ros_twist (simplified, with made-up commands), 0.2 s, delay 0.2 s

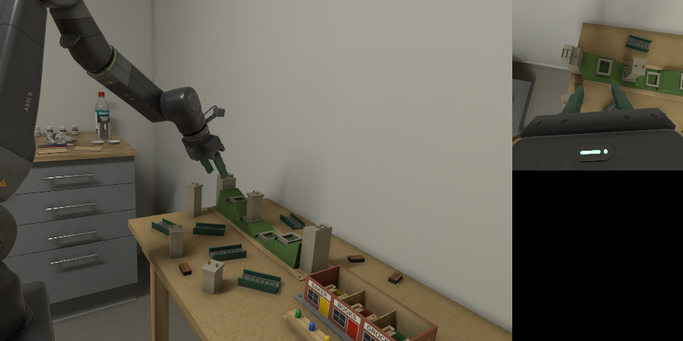R 605 190 156, 52 13 -84, 24 -97 0, 52. Base. Camera 159 -662 419, 55 80 -26, 83 -55 6

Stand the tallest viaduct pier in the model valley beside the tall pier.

twist: {linear: {x: -0.087, y: 0.096, z: -0.033}, angular: {x: -0.03, y: 0.04, z: 0.27}}
gripper: {position: 0.052}
cmd_vel: {linear: {x: 0.000, y: 0.000}, angular: {z: 0.00}}
